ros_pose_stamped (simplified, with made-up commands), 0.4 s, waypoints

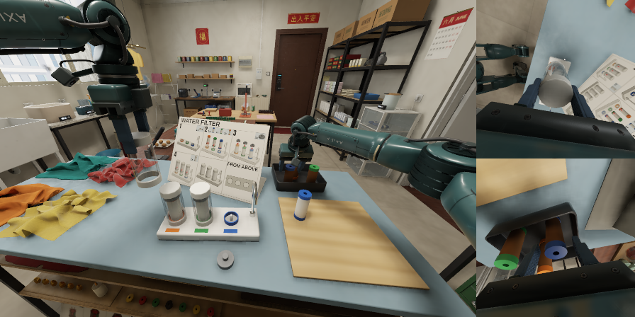R 658 -271 93, 34 -7 -94, 20 98 0, 63. L 476 186 297, -1 0 -100, 100 -7 -1, 55. Base. Head -5 28. Camera 121 -8 432, 88 -8 -46, -9 -100 0
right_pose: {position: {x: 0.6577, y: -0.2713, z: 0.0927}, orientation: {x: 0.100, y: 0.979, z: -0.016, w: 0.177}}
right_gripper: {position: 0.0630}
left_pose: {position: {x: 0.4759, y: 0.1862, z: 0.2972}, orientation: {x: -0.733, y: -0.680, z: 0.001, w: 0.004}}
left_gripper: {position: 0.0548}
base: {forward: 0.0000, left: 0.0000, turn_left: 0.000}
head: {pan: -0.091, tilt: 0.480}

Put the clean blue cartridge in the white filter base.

right_pose: {position: {x: 0.6295, y: -0.2682, z: 0.1342}, orientation: {x: 0.100, y: 0.979, z: -0.017, w: 0.176}}
left_pose: {position: {x: 0.4757, y: 0.1870, z: 0.2978}, orientation: {x: -0.737, y: -0.676, z: 0.004, w: 0.004}}
left_gripper: {position: 0.0448}
base: {forward: 0.0006, left: 0.0003, turn_left: 0.000}
